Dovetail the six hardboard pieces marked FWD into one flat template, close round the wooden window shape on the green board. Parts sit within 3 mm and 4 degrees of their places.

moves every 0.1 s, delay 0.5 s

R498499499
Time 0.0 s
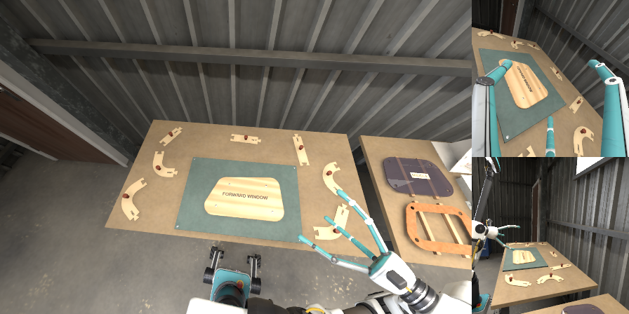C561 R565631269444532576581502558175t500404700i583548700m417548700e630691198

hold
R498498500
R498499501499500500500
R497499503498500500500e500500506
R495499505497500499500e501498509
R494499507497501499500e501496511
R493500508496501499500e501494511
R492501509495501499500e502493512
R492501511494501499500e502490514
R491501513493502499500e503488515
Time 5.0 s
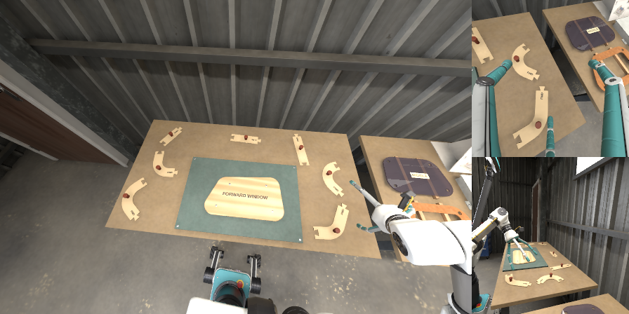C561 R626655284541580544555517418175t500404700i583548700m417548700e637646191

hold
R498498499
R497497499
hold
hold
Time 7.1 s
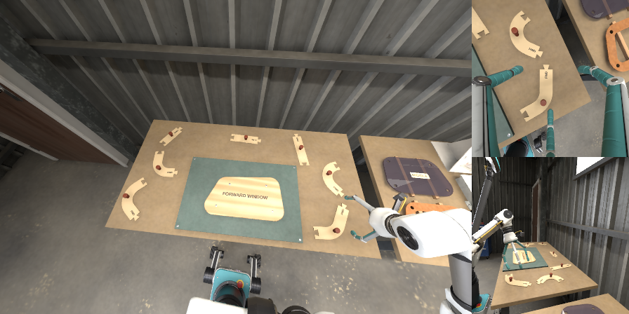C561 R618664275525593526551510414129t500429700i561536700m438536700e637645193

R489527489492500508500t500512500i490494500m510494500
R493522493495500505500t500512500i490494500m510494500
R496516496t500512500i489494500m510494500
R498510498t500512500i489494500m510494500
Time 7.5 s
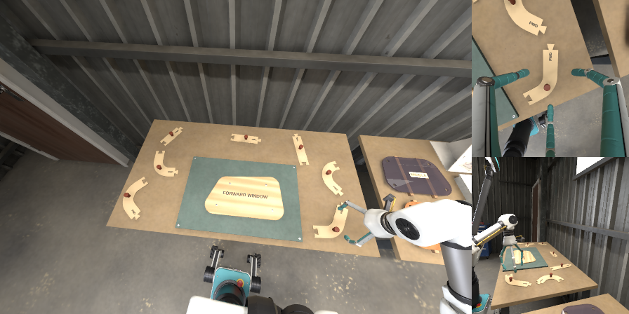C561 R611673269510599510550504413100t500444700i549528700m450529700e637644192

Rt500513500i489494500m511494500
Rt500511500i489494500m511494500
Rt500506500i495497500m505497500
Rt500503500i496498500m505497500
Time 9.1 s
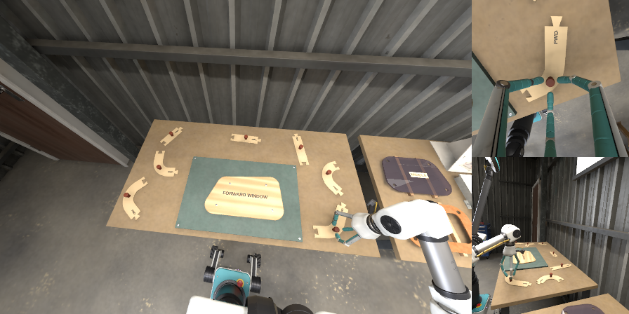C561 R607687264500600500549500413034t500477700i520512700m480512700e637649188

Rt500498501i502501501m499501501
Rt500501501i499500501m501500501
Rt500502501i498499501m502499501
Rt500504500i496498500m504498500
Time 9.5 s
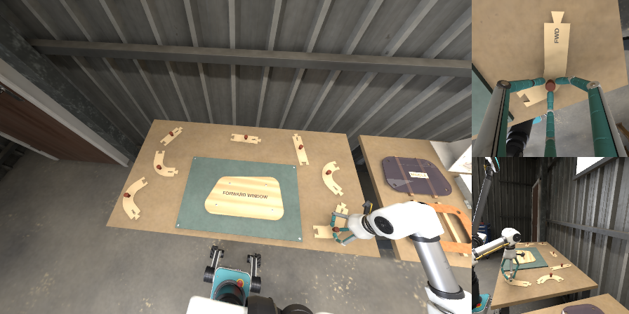C561 R607692265500600500549500413023t500482698i515509698m484509698e637650187

Rt500503499i496498499m503498499
Rt500507498i491495497m508495497
Rt500511496i486492494m514492494
Rt500509497i489493496m511494496
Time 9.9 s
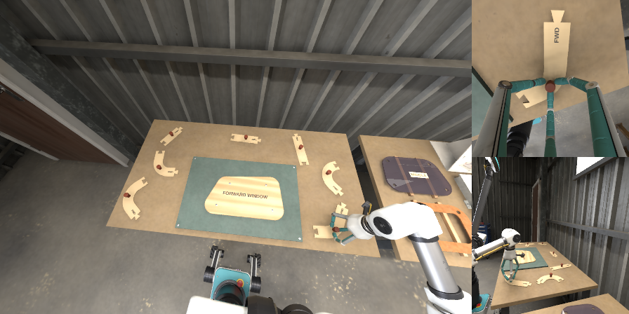C561 R607693265500600500549500413022t500482700i515509700m485509699e637650186

hold
hold
R499492500
R498485500
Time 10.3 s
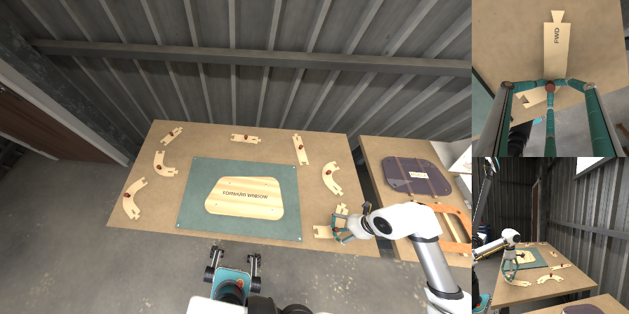C561 R607693265500600500549500413013t500487699i510507699m489506698e637650186

R497473500
R495464501500498500500
R488460505500492500500
R478462510500485500500t500509497i488492495m511493496
R465472517500476500500t500510497i486491494m513492495
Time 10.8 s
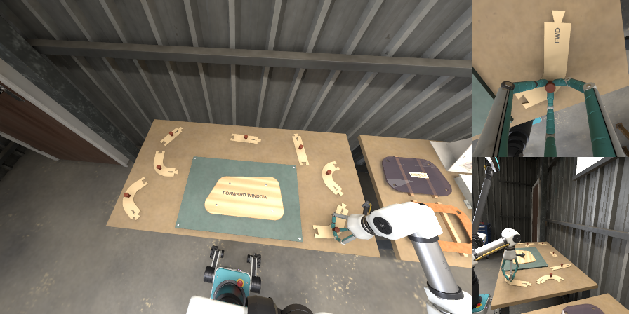C561 R607693265500600500549500413011t500487698i510506699m490506698e637650187

R453482522500469500500t500512496i484490493m515492494e495477538
R445491526500463500500e494476543
R441496528501460500500e491476545
R439498529501458500500
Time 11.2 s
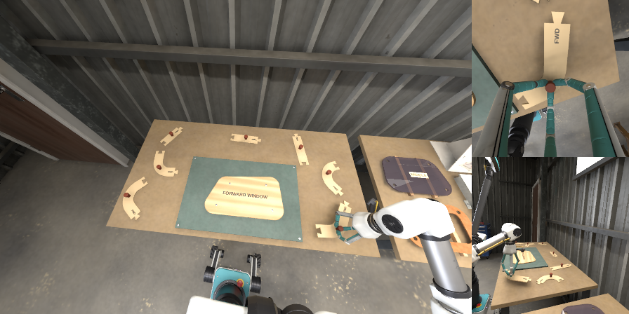C561 R606683265500600500552500414011t500487698i510506699m490506698e637647191

R438499529501457501500
R438499530501458501500
R439499529501458501500e480483553
R439499529501458501500e475483554
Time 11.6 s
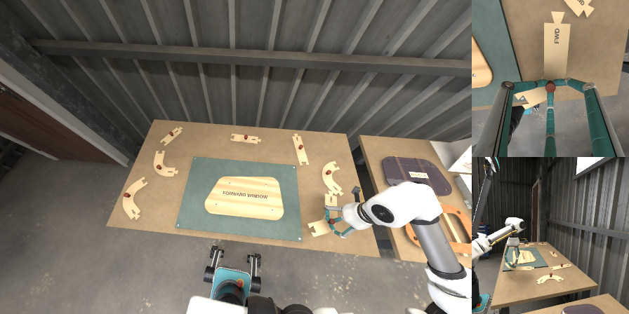C561 R593676272500600500576500435011t500488698i510506699m490506698e636639204

R439498529501458500500
R439498530501458500500
R439499529501458500500
R439499529501458501500
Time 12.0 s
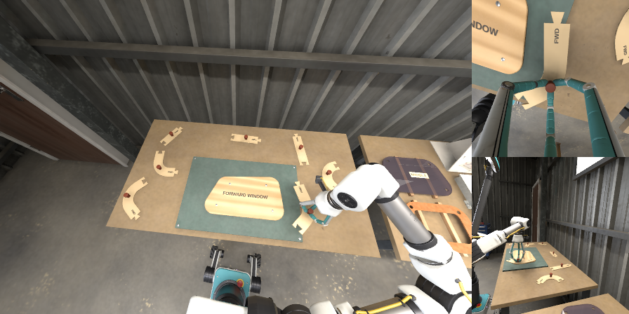C561 R573676282500600500598500478011t500488698i510506699m490506698e631631222

R439499529501458501500e460495548
R439498529501458501500e459497545
R440499529501457500500e455496543
R440499528501457500500
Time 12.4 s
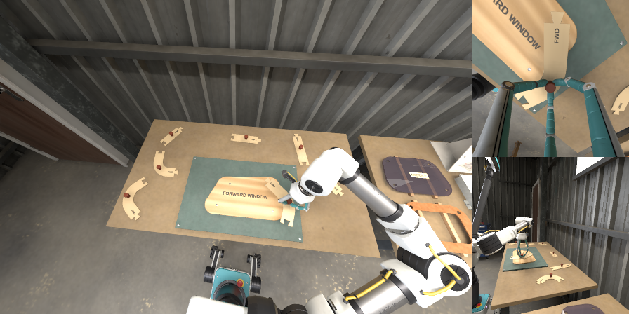C561 R553676292500600500596500526011t500488698i510506699m490506698e622625240

R441500528501457500500
R441500528501458501500
R442501528502458501500
R443500528502458500500
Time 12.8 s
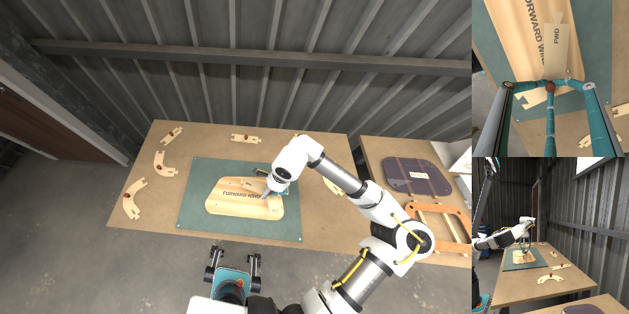C561 R534676302499600500573500568011t500488698i510506699m490506698e608623258

R443500527502458500500e448503525
R443501527502458500500e446502522
R445503526501460500500
R451508523501465500500
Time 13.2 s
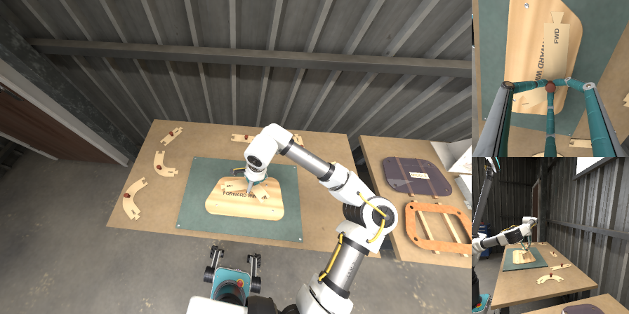C561 R515676312499600500532500595011t500488698i510506699m490506698e592623271

R458513519501472500500
R469519514501481500500
R479521510502488500500
R487519505t500509498i486492494m512493496
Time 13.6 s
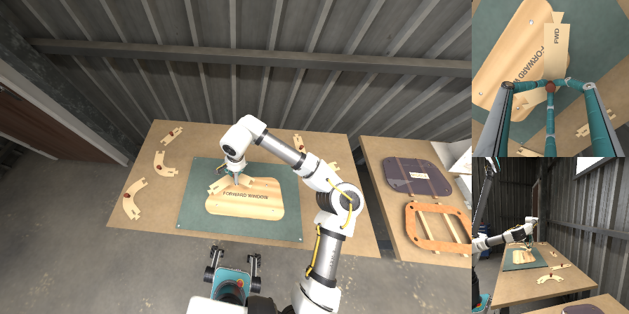C561 R496676322499600501484499599011t500488698i510506699m490506698e574623281

R493514502t500507498i489493495m509495497
R496507500
hold
hold
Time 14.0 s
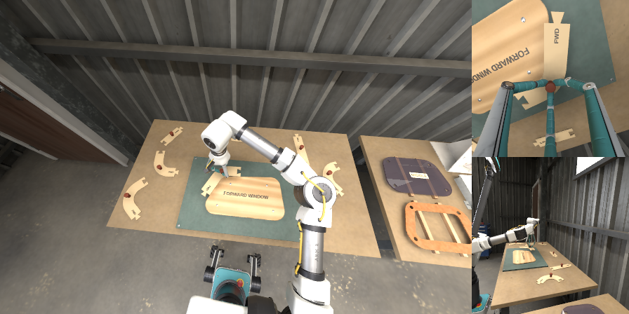C561 R482681329499600501451499587011t500488698i510506699m490506698e559626286

hold
R499499499
hold
R499500499
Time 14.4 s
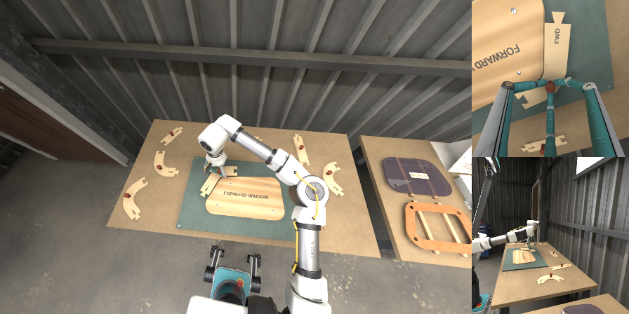C561 R479686331498600502446498584011t500487699i510506699m490506698e557629287

R500500499
hold
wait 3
R499499500498500501500
R499499501496500501500
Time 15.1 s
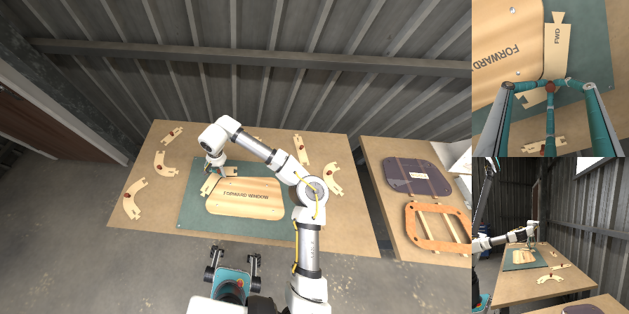C561 R479687331498600502447497584011t500487699i510506699m490506698e557629287

R499501502496500501500
R499504501
R499505499
R500506499
R500507499
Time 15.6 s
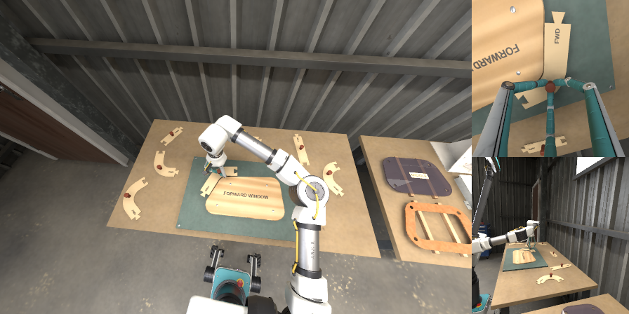C561 R479687331498600502447498584011t500487699i510506699m490506698e557629287

R500507498
hold
hold
R499500499
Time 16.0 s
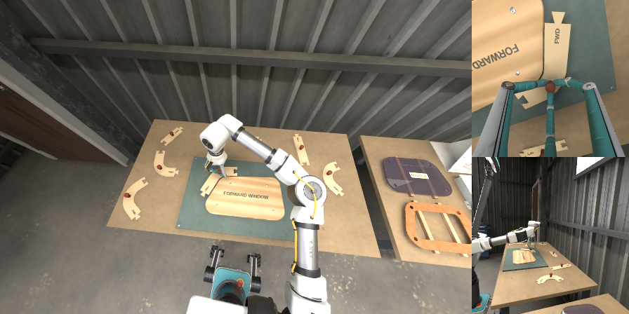C561 R479688331497600498446500584011t500487699i510506699m490506698e556631287

hold
hold
R499499499t500504499i494496498m505497498
R499497499t500499500i500500501m500500501
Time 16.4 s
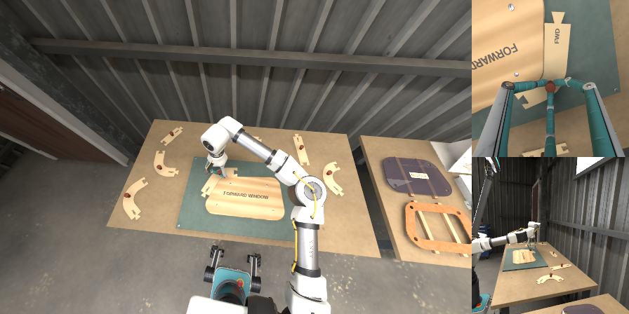C561 R479690331497600498446500584011t500488699i510506699m490506698e557632288

Ri501500500m499501500
Rt500498500i501501500m499501500
Rt500498500i502501499m498501499
Rt500497500m498501500
Rt500492500i508504500m492504500
Rt500491500i509505500m491505500
Rm493504501
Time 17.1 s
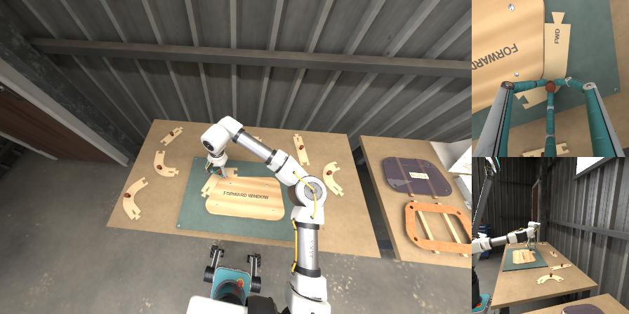C561 R479690331497600498447500585014t500486699i511507700m489507699e557632288

hold
hold
R499498499i500500501
R499494499
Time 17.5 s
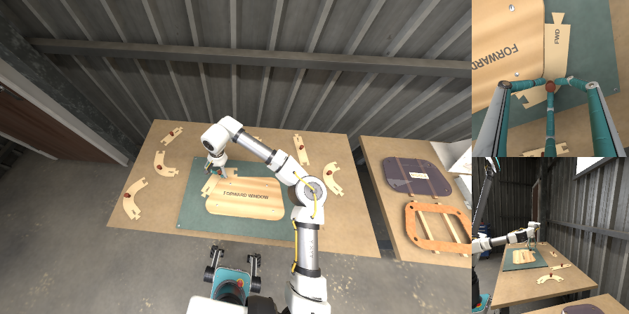C561 R479690331497600498447500585026t500480699i517510699m484510699e557632288

R499487499t500501501i499499501
R498477499501500501500t500503499i495497498m506496498
R497468499503501501500t500501501i499499500m501499500
R494463498508502504500
R490464497514503506500t500499501
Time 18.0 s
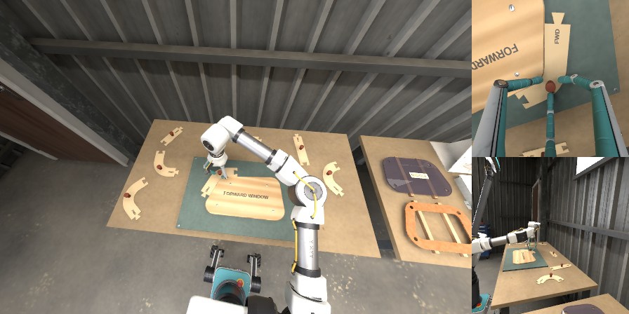C561 R479690331497600498447500585037t500475699i522513699m479513700e557632288

R486472496522503511500
R482481496528504514500
R480488496529504515500
R481491496527504515500
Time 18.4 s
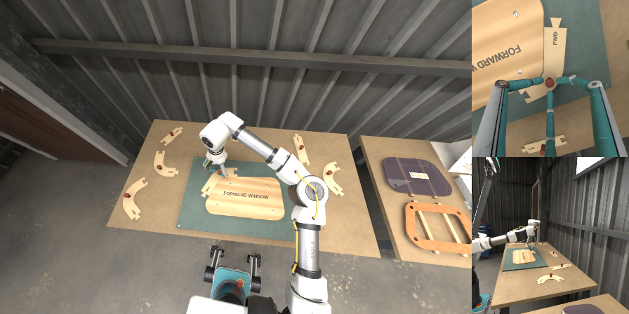C561 R479682331496600500447498585032t500477699i519511699m481511699e557629287

R484494497521503512500e523497492
R488496497514502509500
R493498498508501505500
hold
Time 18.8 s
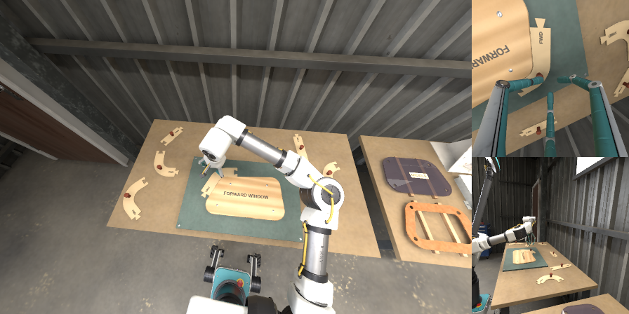C561 R474674333485596525452471583034t500476700i520512700m480511700e564624284

hold
hold
hold
B501504503
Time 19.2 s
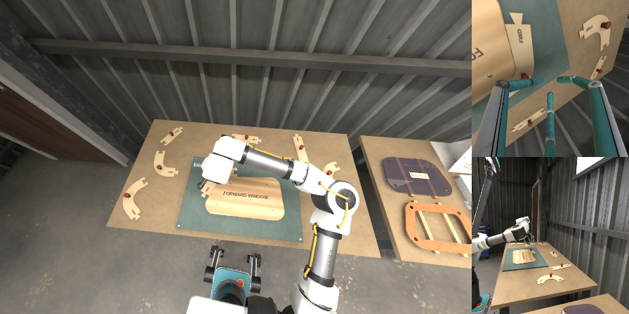C561 R468671333475584547461446575034t500476700i520512700m480511700e572622281

B504515510
B508530520
B512545529
B514554535
B514556536
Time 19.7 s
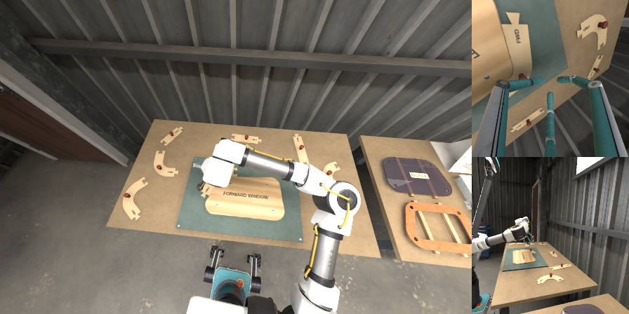C561 R468671333474583549461444574034t500476700i520512700m480511700e573622280

B513550533
B510539527
B507523517
hold
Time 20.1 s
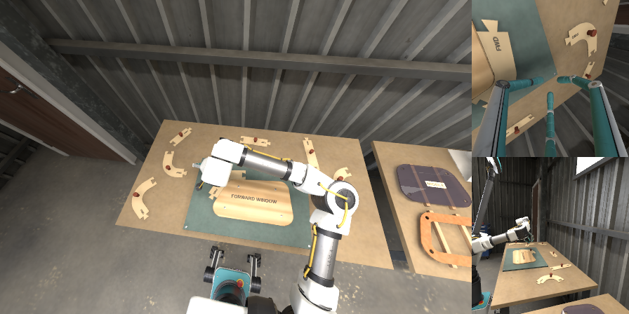C561 R464671334473583549462444574034t500476700i520512700m480511700e566622282

hold
R508497498
hold
hold
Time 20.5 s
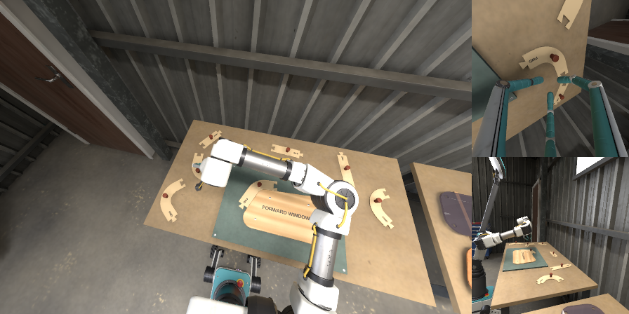C561 R468671333474584549461445574034t500476700i520512700m480511700e575621280

hold
hold
hold
hold
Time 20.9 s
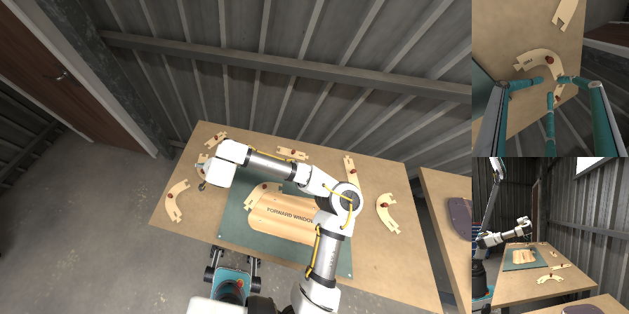C561 R470671333473583549462444574034t500476700i520512700m480511700e576622280

hold
R497500500497500499500
R495502501494501497500
R490505503488502494500
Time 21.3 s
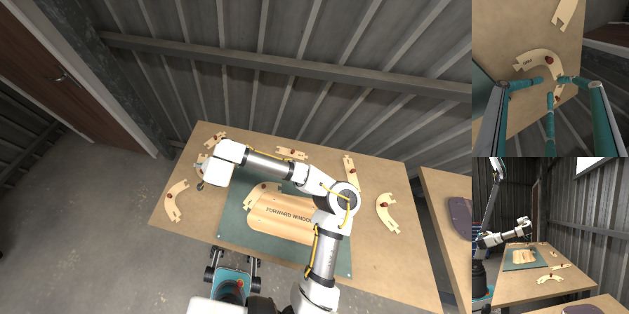C561 R468671333474583549461444574034t500476700i520512700m480511700e573622281

R486507504482502491500
R482509506476503488500
R480512506473503486500
R479515506473504486500
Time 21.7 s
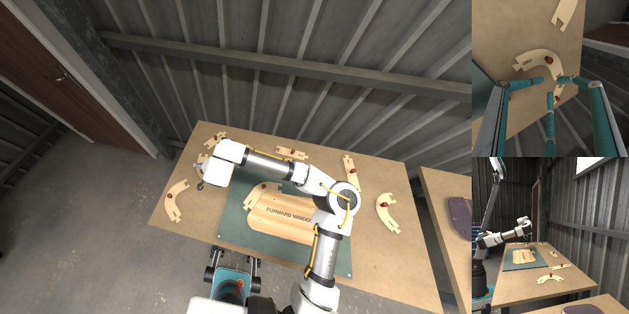C561 R468671333474583548461445574034t500476700i520512700m480511700e573622281

R479517505477503487500
R481518504483503491500
R484518503489502494500
R489515501
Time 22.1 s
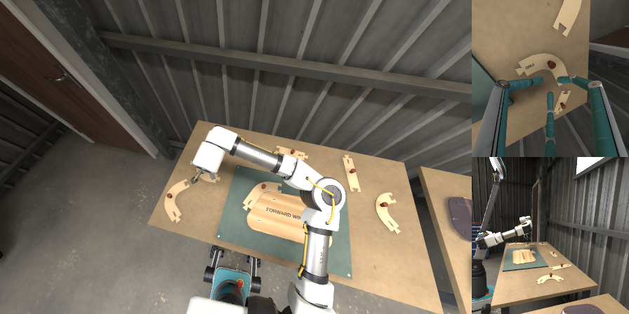C561 R465674334482593533459463583034t500476700i520512700m480511700e561622284

R493511500498500498500
R496506500
hold
hold
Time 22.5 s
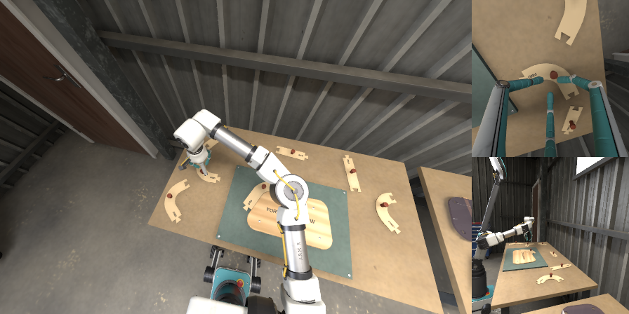C561 R460680334497600505459494591034t500476700i520512700m480511700e538625286

hold
hold
R499503498
R499508498
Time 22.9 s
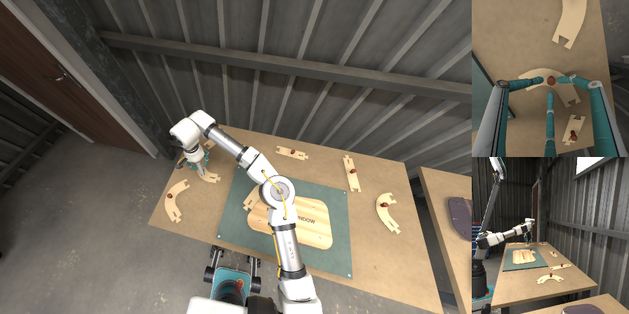C561 R457684334500600500460500591034t500476700i520512700m480511700e531627287

R499515499
R499519499t500504500i497498500m503499500
R499518499t500504499i496498499m503498499
R499514499t500508498i490494497m509495497
R499508499t500501500i499499500m501500500
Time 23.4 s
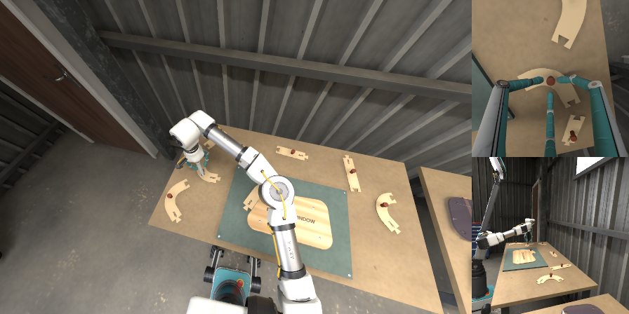C561 R457685334500600500460500591034t500476700i520512700m480511700e531628287

R500504499t500504499i495497499m505497499
Rt500509498i490494497m510494497
Ri489494496
Rt500497502i503502502m497502502
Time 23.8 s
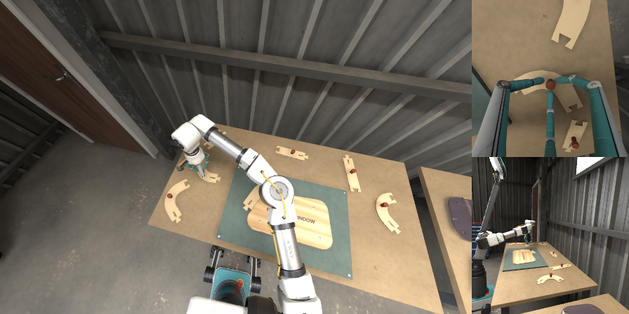C561 R457690334500600500459500591029t500479700i518511700m482511699e532630288

Rt500501500i497498500m502498500
Rt500507498i490494497m509495497
Rt500513495i483490493m516491493
Rm515492494
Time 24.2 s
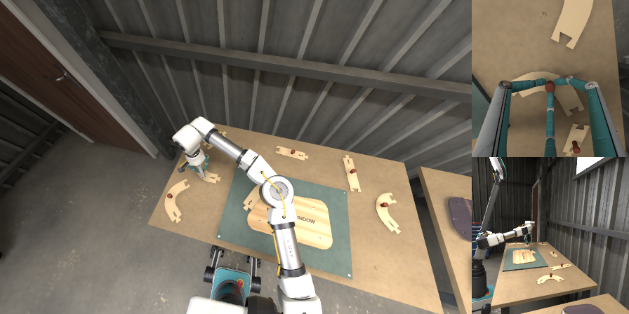C561 R457693334500600500460500591015t500485698i511506698m488507698e532632288

hold
Rt500511497m514491495
hold
hold
